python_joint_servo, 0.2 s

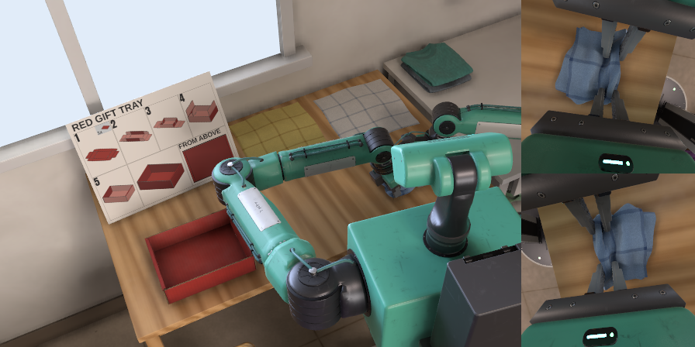R joints 79 54 -83 120 93 -78 -35, 482 -171 776, -5 29 -96, 99 17 0, 15. L joints 83 15 -88 109 80 -76 14, 467 -94 778, 5 -29 -96, -98 -18 0, 15. Torso joints 451. Base. Camera -546 412 2040, 68 -10 -72, -24 -97 -9
right.servo_j([1.386, 0.935, -1.446, 2.092, 1.629, -1.354, -0.607])
right.gripper.move(0.015)
left.servo_j([1.452, 0.269, -1.536, 1.910, 1.392, -1.325, 0.251])
left.gripper.move(0.015)
torso.move(0.451)
base.move(0.000, 0.000, 0.000)

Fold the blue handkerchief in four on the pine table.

right.servo_j([1.383, 0.927, -1.450, 2.083, 1.631, -1.359, -0.607])
right.gripper.move(0.008)
left.servo_j([1.446, 0.269, -1.540, 1.905, 1.388, -1.321, 0.247])
left.gripper.move(0.007)
